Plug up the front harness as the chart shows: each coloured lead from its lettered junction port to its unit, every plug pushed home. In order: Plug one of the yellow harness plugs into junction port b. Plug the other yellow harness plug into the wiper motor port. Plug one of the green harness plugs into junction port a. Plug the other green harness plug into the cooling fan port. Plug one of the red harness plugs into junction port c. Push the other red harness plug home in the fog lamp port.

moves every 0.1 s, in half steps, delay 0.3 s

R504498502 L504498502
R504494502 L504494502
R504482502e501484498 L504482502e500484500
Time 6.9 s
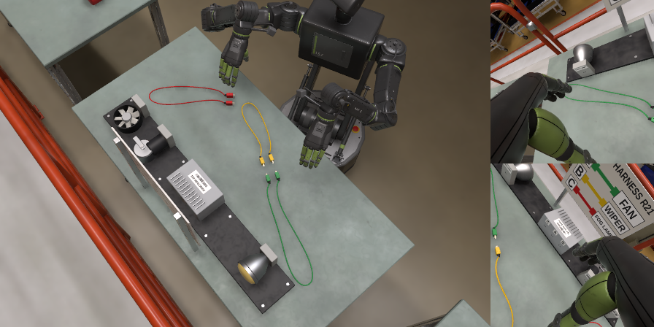C567 R487857490500600500454500411096t515488623i521606624m504606625r487607622l472604602e462860554 L546865416500600500547500589096t515512623i521394624m504394625r487393622l472396602e612870448

R504466502e500468500 L502466501e500468500
R502452501e501458498 L504452502e497456501
R502448501e502454496 L504448502e496454503
R504450502e502456496 L504450502e497454501
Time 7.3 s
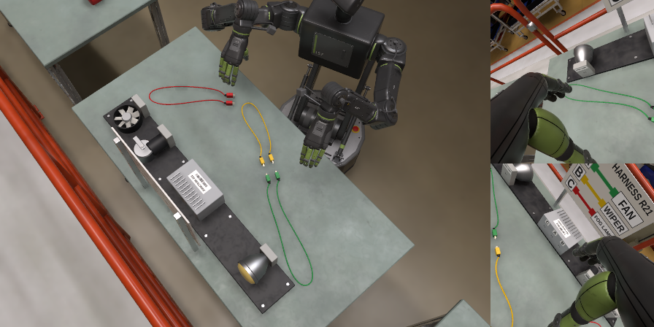C567 R487855490500600501454501411096t515488623i521606624m504606625r487607622l472604602e463859554 L546863416500600500547500588096t515512623i521394624m504394625r487393622l472396602e612868448

R504454502e501456498 L502454501e500456500
R504456500e500458500 L502458501e500458500
R504456502e500460500 L504458500e500460500
R504460502e500462500 L504460500e500464500
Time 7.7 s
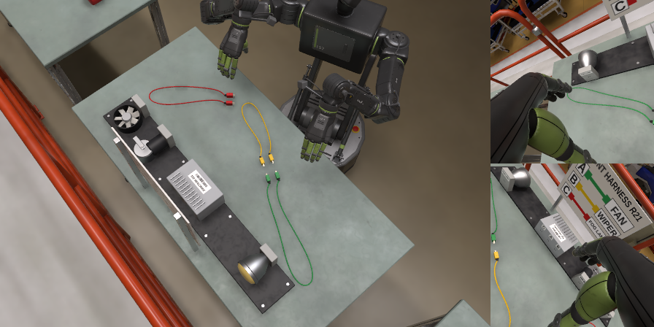C567 R487844490500600500454501411096t515488623i521606624m504606625r487607622l472604602e463849554 L546852416500600500546500589096t515512623i521394624m504394625r487393622l472396602e611858448

R504460502e501462498 L504460502e500462500
R504464502e498466499 L504464502e501466498
R502474501e496474503 L504476502e504476497
R502490501
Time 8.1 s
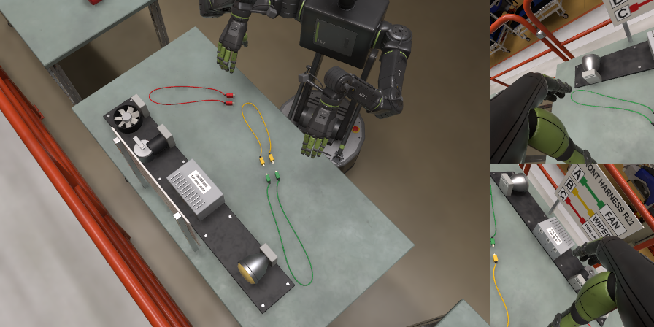C567 R487835490500600501454501411096t515488623i521606624m504606625r487607622l472604602e463840554 L546843416500600500546500589096t515512623i521394624m504394625r487393622l472396602e611848448

hold
hold
hold
hold
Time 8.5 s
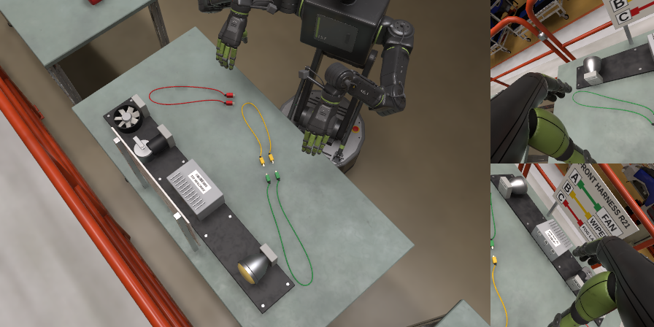C567 R487831489500600500454500411096t515488623i521606624m504606625r487607622l472604602e462834554 L546840416500600500547500589096t515512623i521394624m504394625r487393622l472396602e612843448

L504496502 B502498498
B509490490
B518478479
B526468469
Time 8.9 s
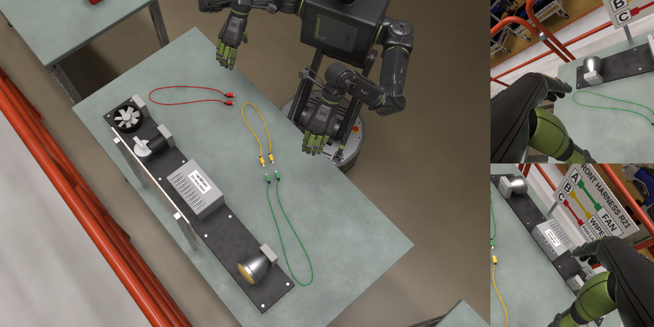C567 R487831490500600500454500411096t515488623i521606624m504606625r487607622l472604602e462834554 L546839416500600500547500589096t515512623i521394624m504394625r487393622l472396602e612843448

B531462464
B531462464
B526467470
B518478479
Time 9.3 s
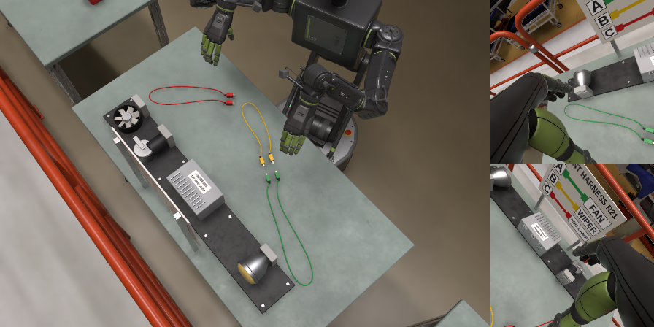C567 R470831494500600501447500415096t515488623i521606624m504606625r487607622l472604602e452835559 L523839417499600500553500585096t515512623i521394624m504394625r487393622l472396602e594843445

B508491491
hold
hold
hold
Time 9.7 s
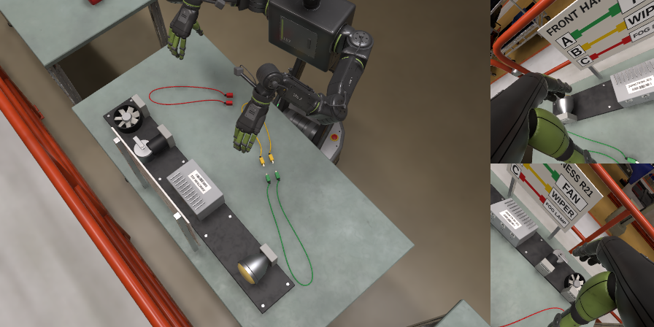C567 R445832502501600500441501420096t515488623i521606624m504606625r487607622l472604602e434834569 L493840420501600500560500580096t515512623i521394624m504394625r487393622l472396602e567843441

hold
hold
hold
hold
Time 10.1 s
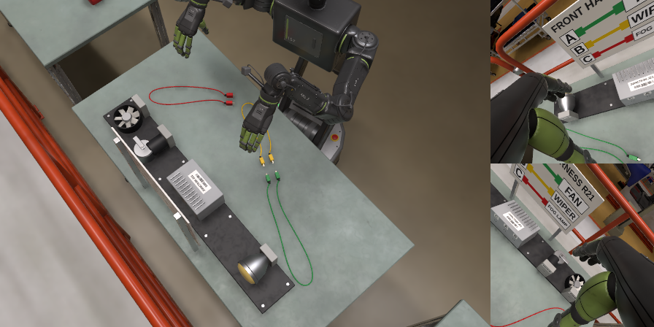C567 R450830501500600500441500419096t515488623i521606624m504606625r487607622l472604602e434834568 L497839419499600500559500581096t515512623i521394624m504394625r487393622l472396602e567843441

hold
hold
hold
R499500502 Lr500502500
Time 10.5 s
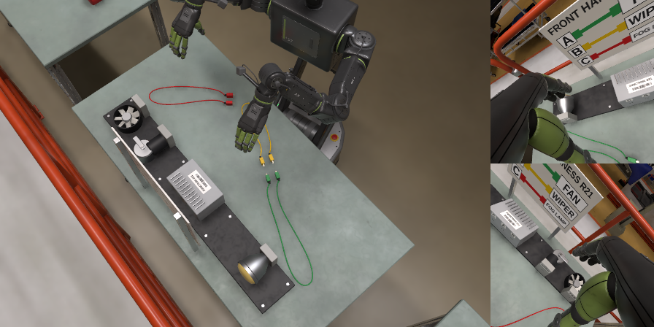C567 R448831501501600500441501419096t515488623i521606624m504606625r487607622l472604602e434834569 L495839420500600500559500580096t515512623i521394624m504394625r487393622l472396602e566843441

Li501500500m501500500r500520501l501508504
R502498501 Li502500500r501552487l503537506
Lm502500500r502563458l507561486
Li502500500r502543447l506554460
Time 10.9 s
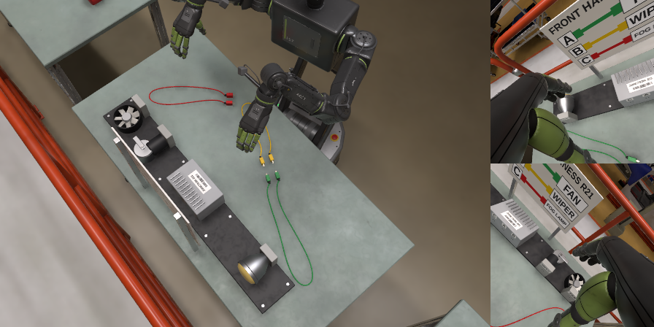C567 R448831501500600500441501419096t515488623i521606624m504606625r487607622l472604602e434834569 L495839419500600500559500580096t515512623i521394624m504394625r487395622l472396602e566843441

Lr502515460l505527455
Lr501501486l501504473
Lr500500498l500500491
Lr500500498
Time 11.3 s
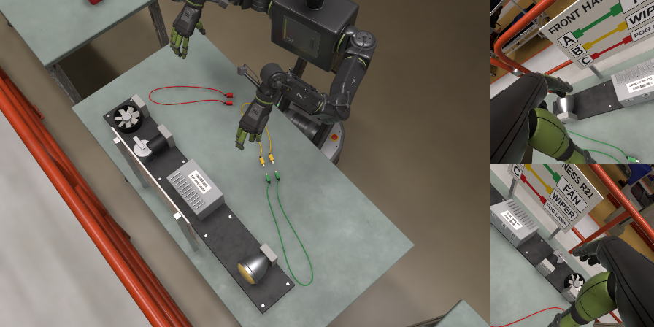C567 R448831501500600500441501419096t515488623i521606624m504606625r487607622l472604602e434834569 L495839420500600500559500580096t515512623i523395624m506394625r489460576l479461579e566843441

Rr500499500 Lr500499497l500500498
Ri501500500m501500500r500480501l501492504
Ri502500500m502500500r501448487l503463506 Ll500500498
Rr502437457l507439486 Lr500500499l500500498
Ri502500500r502457447l506446460
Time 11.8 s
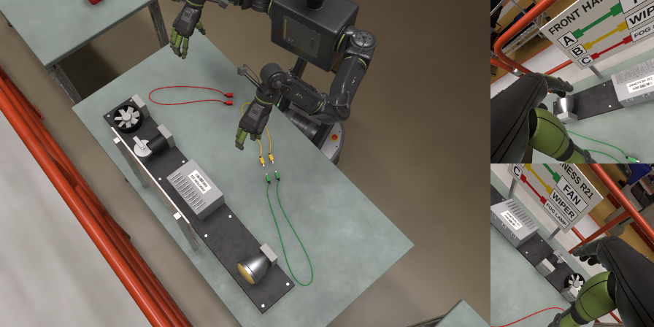C567 R448831501500600500441501419096t515488623i521606624m504606625r487606622l472604602e434834569 L495839419500600500559500580096t515512623i524395624m506394625r490460568l479462562e566843441

Rr502485460l505473455
Rr501499486l501496473
Rr500500498l500500491
R507498499499500497500t500505501i500493501m500494500r500501497l500500495 L506502501t500495501i500507501m500506500
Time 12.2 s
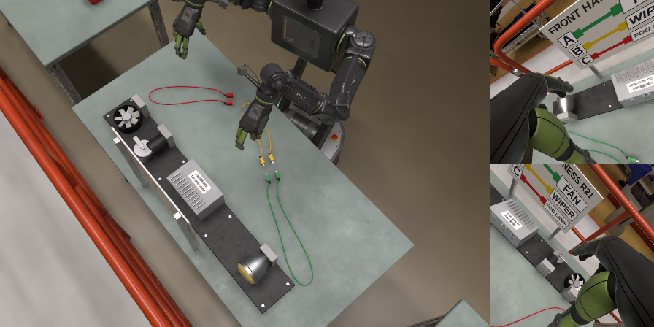C567 R448831501500600500441501419096t515488623i523605624m506606625r489541584l478543590e434834569 L495839420500600500559500580096t515512623i524395624m506394625r490460566l478461560e566843441

R529504485497496488500t500512501i500485501m500488500e500500496 L522518499507506503500t500488501i500515501m500512500e529514485
R557512467493492472500t500512501i500486501m500488500 L544538496516514508500t500488501i500514501m500512500e567526470
R590514454493490455500t500513500i500489500m500488500 L570562493524518511500t500487500i500511500m500512500e606542462
R617514449493488439500t500512500i500489500m500488500 L585580494526518515500t500488500i500511500m500512500e617568467
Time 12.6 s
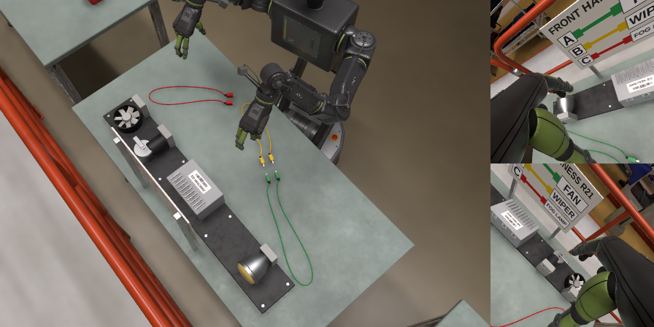C567 R448831501501600500441501419096t515489623i524604625m506605625r490540569l479539562e434834569 L496840420500600500559500580096t515511623i524396625m506395625r490460566l478461560e566844441

R627506456496490429500t500513500i500489500m500488500 L588588495527516517500t500487500i500511500m500512500e615586481
R627498469503494424500t500513500i500489500m500488500 L589588498525514518500t500487500i500511500m500512500
R624484481511500417500t500511500i500488500m500488500 L588584502518508517500t500489500i500512500m500512500
R621472488519502414500t500510500i500488500m500488500 L586586501515504516500t500490500i500512500m500512500
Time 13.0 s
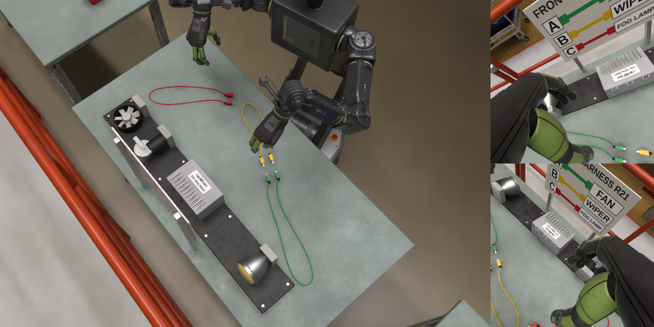C567 R468834492533594497449515415068t515505624i524586626m506589625r490541566l479539560e434837562 L508852419493599515569494572067t515495624i524414626m506411625r490460566l478461560e587853434

R612460493526504413500t500509500i500494500m500488500 L586586501511500514500t500491500i500506500m500511500
R598452493534506414500t500509500i500495500m500495500e508534464 L586586501508498511500t500492500i500505500m500505500e613556547
R580446494541506418500t500503500m500496500e510532469 L585584503503496508500t500497500m500504500e609540556
R563442492547506418500t500503500e510534469 L583584502500494504500i500502500m500501500e613510560
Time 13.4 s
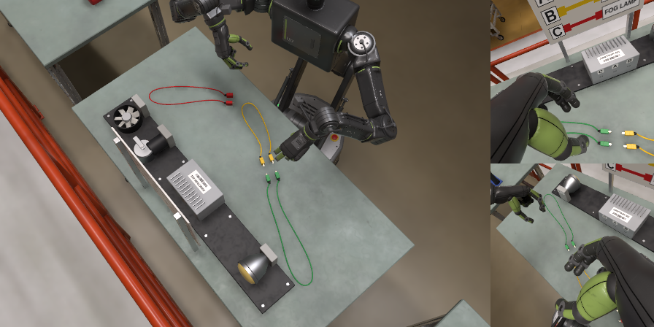C567 R497830487581558503469547417038t515519624i524571626m506574625r490541566l479539560e436845552 L527872419481594530574493567038t515481624i524429626m506426625r490460566l478461560e613872436

R548440487550508422500t500504499i499496499m500495499 L581582503497492501500t500496499i499504499m500504499r500500499l500500499e610484563
R535440483555508426500t500500499i500499500m500499500 L575578505492494498500t499500500i500501500m500501500r499500500l501500500
R523444480557506430500t500501500 L566568505491494496500t500499500r500500501
R513450473561504431500 L556558504492496494500i500498500r500500501
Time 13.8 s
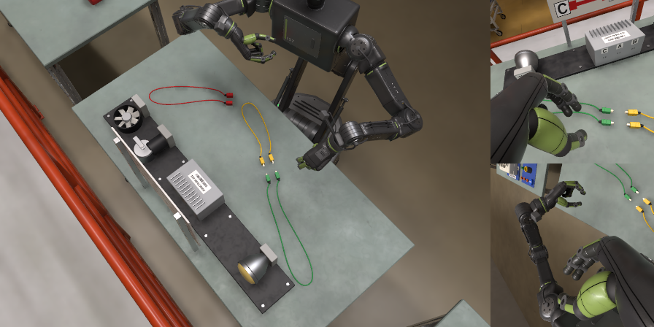C567 R517817485600497507506579438026t515526624i524566626m506567625r490541566l479539560e438852544 L546891419474591532572497569026t515475624i524433626m506433625r490460566l478461560e639879448

R504456464563504432500 L540544504494498495500m500499500
R495464458566504436500 L527528504495498496500
R489476453567502439500 L514512502496500498500
R485486447568502441500 L505502503498500499500
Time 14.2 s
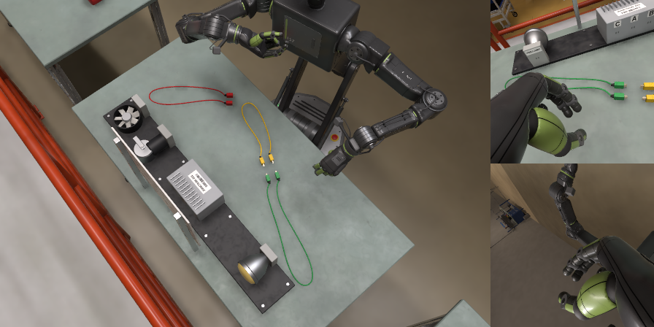C567 R523803479584447488549583475023t515528624i524565626m506565625r490541566l479539560e440858540 L561907419475593525569499572024t515473624i524434626m506434625r490460566l479461560e657867460

R484500440571502443500
R482514434571504443500
R481532432572506446500
R480546429574508446500
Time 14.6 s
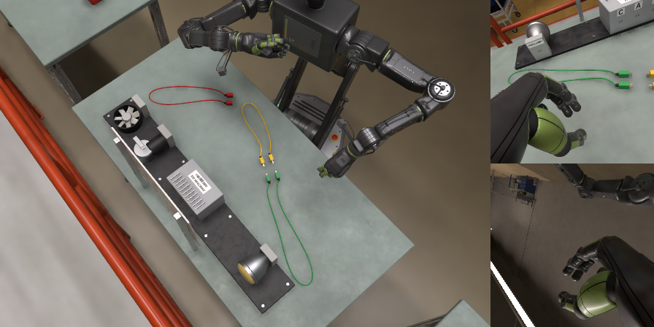C567 R520796466553429453583555511022t515528624i524565626m506566625r490541566l479539560e441861537 L564911419476594522569500573025t515473624i523434625m506434625r490460566l479461560e659858462

R480560426573510448500
R480574426571514447500
R480588431571518447500
R481598438570518445500
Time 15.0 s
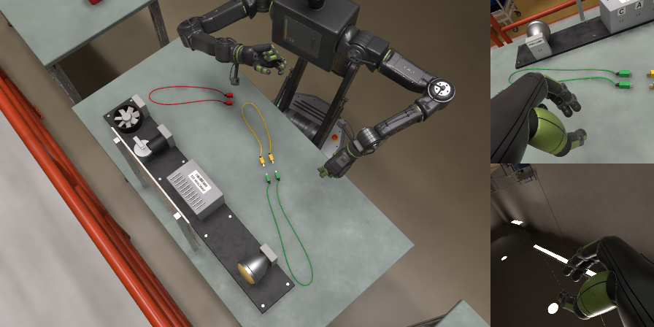C567 R515804448524451416597505524022t515528624i524565626m506566625r490541566l479539560e441859538 L564911418476595522569500573025t515473624i523433625m506434625r490460566l479461560e659858462

R483602448567520443500
R486606456564524439500
R489608466562526439500
R492612474560528438500
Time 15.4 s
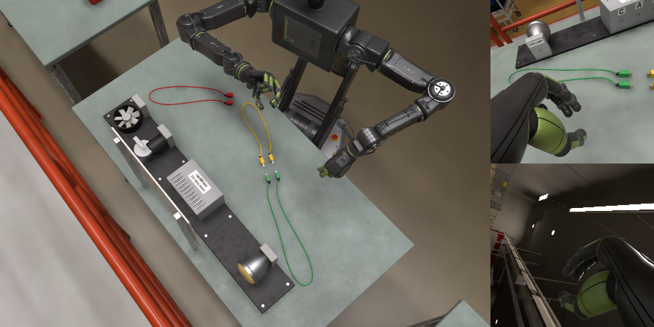C567 R510825431502499400590457502022t515528624i524565626m506566625r490541566l479539560e441852538 L564911418476595522569500573025t515473624i523433625m506434625r490460566l479461560e659858462

R494612484557532436500
R496614494553536434500
R498612504550540437500
R498614510549544439500
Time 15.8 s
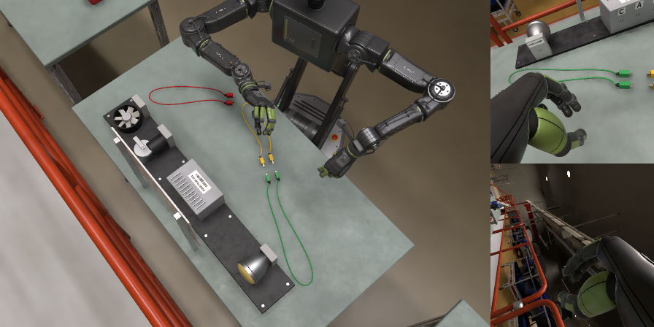C567 R506852423494547412559430459022t515528624i524565626m506566625r490541566l479539560e444854533 L564911418476595522569500573025t515473624i523433625m506434625r490460566l479461560e659858462

R497614521545550442500
R497612530542556444500e535566481
R497610539538564447500e535562486
R496608547536568453500
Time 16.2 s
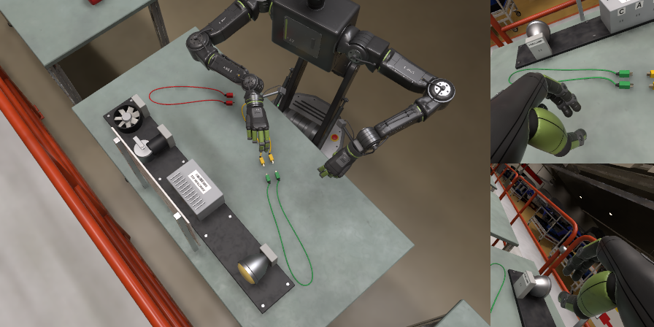C567 R506879423503579438506438421022t515528624i524565626m506566625r490541566l479539560e450869527 L564911418476595522569500573025t515473624i523433625m506434625r490460566l479461560e659858462

R492608558532574460500
R491604566529578467500e548568496
R492590565522572477500e545556499
R491574557515560487500e539548503
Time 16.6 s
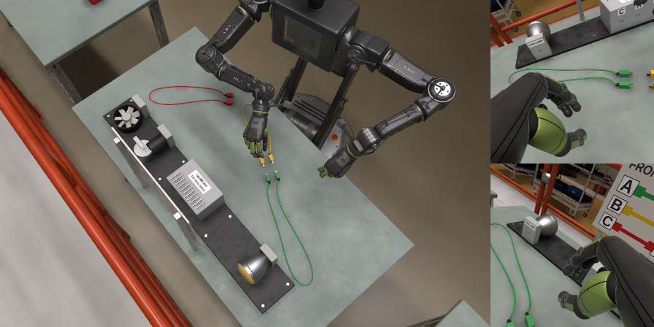C567 R506904432515591461447473419022t515528624i524565626m506566625r490541566l479539560e458884525 L564911418476595522569500573025t515473624i523433625m506434625r490460566l479461560e659858462

R490558544510542494500e529538505
R494542526505526498500e518524504
R496522514
hold
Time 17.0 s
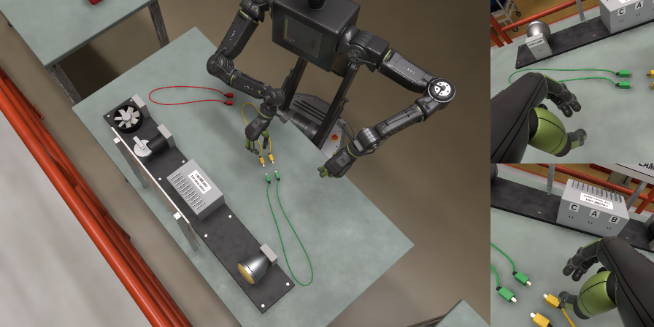C567 R504925446514594468410498456022t515528624i524565626m506566625r490541566l479539560e467898525 L564911418476595522569500573025t515473624i523433625m506434625r490460566l479461560e659858462

hold
hold
hold
hold
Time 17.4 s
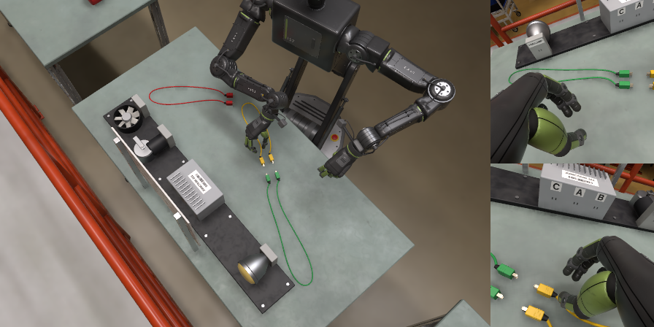C567 R503931450511595469406500467022t515528624i524565626m506566625r490541566l479539560e469901526 L564911418476595522569500573025t515473624i523433625m506434625r490460566l479461560e659858462

R498494504 L499496506
hold
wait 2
R504518495500502500500
R509538486
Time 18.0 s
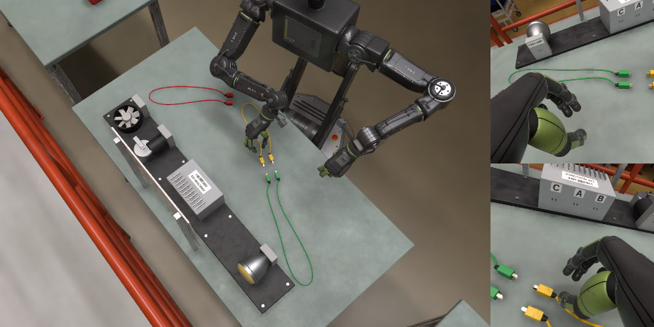C567 R503931450511595469406500467022t515528624i524565626m506566625r490541566l479539560e468901526 L564911419476595522569500573025t515473624i523433625m506434625r490460566l479461560e659857462

R510548483
R510548483
R506540487500502500500
R504530491
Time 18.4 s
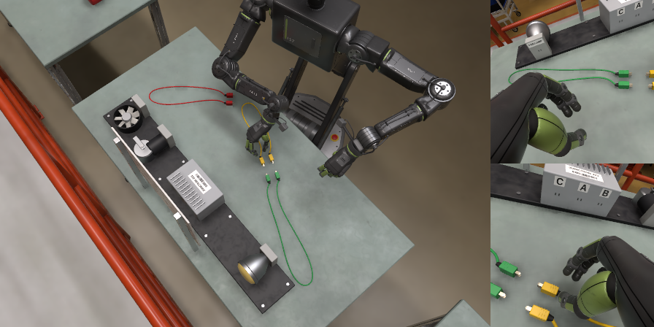C567 R505936447511595470405500467022t515528624i524565626m506566625r490541566l479539560e470902526 L564911419476595522569500573025t515473624i523433625m506434625r490460566l479461560e659857462

R503518495
R501510498
hold
hold
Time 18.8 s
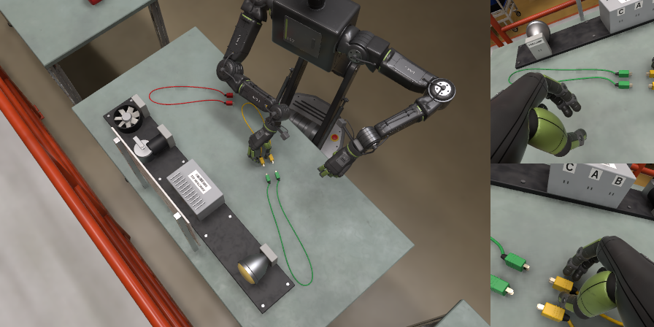C567 R506945444510595470405500468022t515528624i524565626m506566625r490541566l479539560e475905526 L564911419476595522569500573025t515473624i523433625m506434625r490460566l479461560e659857462

Rt500505500i500494500m500495500
hold
Ri500493500m501495500
Rt500504500i500493500m501495500
Rt500502500i500493500m500495500
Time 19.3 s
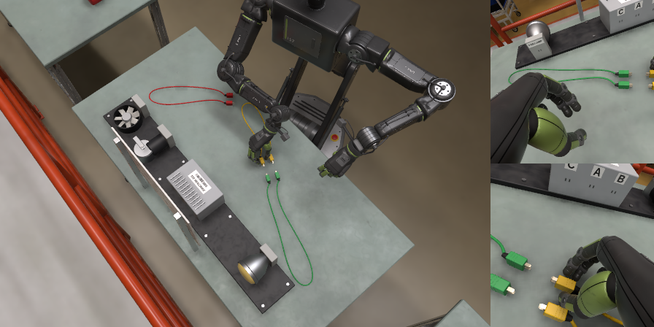C567 R506946444510595470405500468021t515529624i524564626m506565626r490541566l479539560e475906526 L564911419476595522569500573025t515473624i523433625m506434625r490460566l479461560e659857462

Rt500501500i499497499m500499500
Rt501512496i498493497m499495497r500500499l500501499
Rt502524491i497489495m499490495r500500497l501500497
Rt504532486i497485493m499487493l501500497
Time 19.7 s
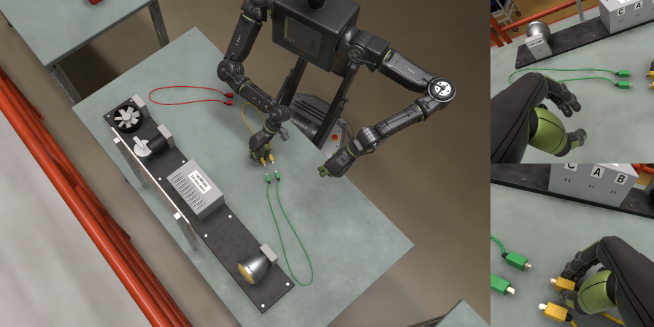C567 R506946444510595470405500468011t515532625i525557627m507559626r490541566l479539560e475906526 L564911419476595522569500573025t515473624i523433625m506434625r490460566l479461560e659857462

Rt504530487m499487493r500500497l501501497
Ri497484493m499486493r500500497l501500497
Rl500500498
Rr500500497l500500498
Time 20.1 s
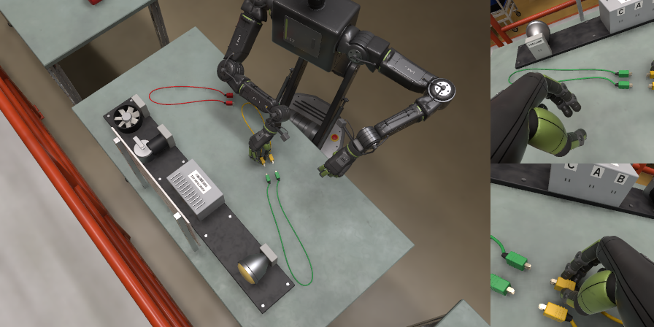C567 R506946444510595470405500468008t515534624i524557626m506558625r490541564l479539557e475906526 L564911419476595522569500573025t515473624i523433625m506434625r490460566l479461560e659857462

R498494504
R496470505497502496500r500501497l500501498e489488495
R487446505496508489500
R467446504491518472500
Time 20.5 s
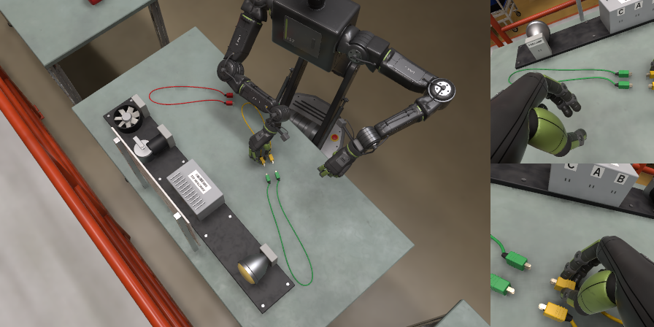C567 R506946444510595470405500468008t515534624i525556626m505558625r490540560l479539554e475906526 L564911419476595522569500573025t515473624i523433625m506434625r490460566l479461560e659857462

R450460507486526454500r499501498l500501498
R442474510484530448500
R440484509484532448500e472520551
R443490508484530448500e477520549
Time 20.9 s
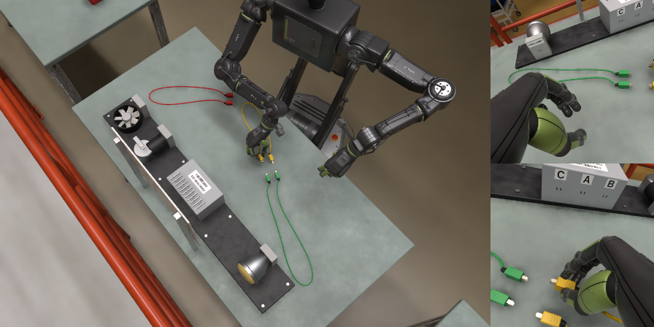C567 R503937444518592465404510475008t515534624i525556626m505558625r490541558l479540553e471904527 L565911419476594523569500573025t515473624i523433625m506434625r490460566l479461560e659857462

R446492508484530448500e485522550
R445494509484532448500
R445492509484532448500
R447494510484530448500
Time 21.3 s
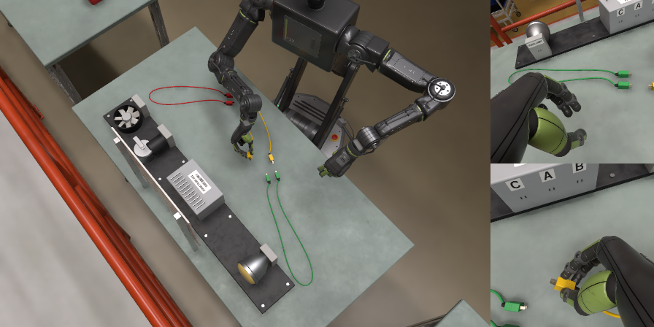C567 R491933445542575449411546494008t515534624i525556626m505558625r490542556l478541551e465909538 L564911419476595522569500573025t515473624i523433625m506434625r490460566l479461560e660857462

R447494510484530448500
R447494510484532448500
R448494507484532448500
R445500505484530448500e510516527
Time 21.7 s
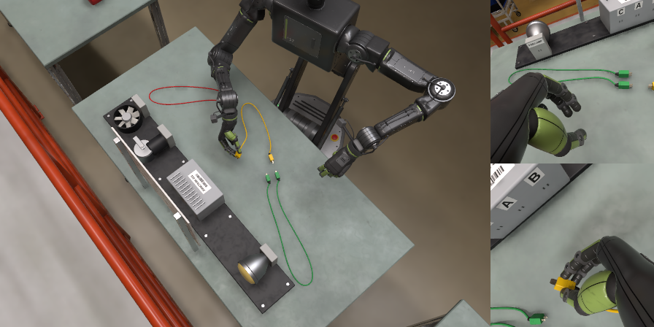C567 R480931445552548430437577506008t515534624i525556626m505558625r490542556l478541551e464914549 L564911419476595522569500573025t515473624i523433625m506434625r490460566l479461560e660857462

R445508500484530450500
R443518495487528456500
R445526490490522464500
R459526488492512479500
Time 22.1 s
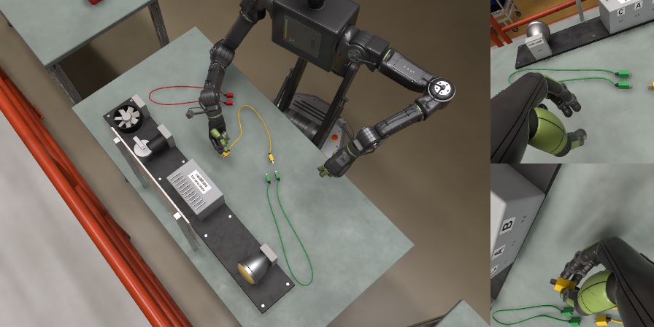C567 R468929446547519414473596507008t515534624i525556626m505558625r490542556l478541551e466919556 L564911419476595522569500573025t515473624i523433625m506434625r490460566l479461560e660857462

R474524490t504530487i496483493r500501499l500501500
R487512494
R498502499500502500500
R501498503
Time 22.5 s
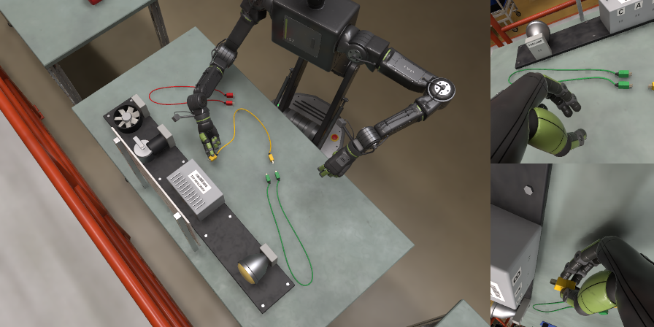C567 R456934443535501406501600502008t515534624i525556626m505558625r490542556l478541551e469921556 L564911419476595522569500573025t515473624i523433625m506434625r490460566l479461560e659857462

hold
hold
R496500498504500497500
R493500497506498492500
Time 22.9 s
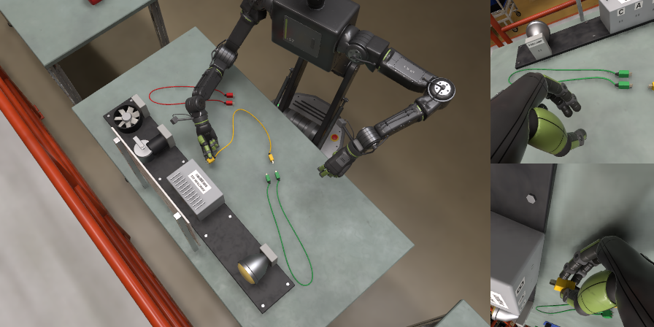C567 R455936442534501406501600501008t514534624i526555626m505558625r490543556l478542551e469921555 L564911419476595522569500573025t515473624i523433625m506434625r490460566l479461560e660857462

R494500495506498492500
R494500495505500494500
R494500495505500494500
R493500497505500494500
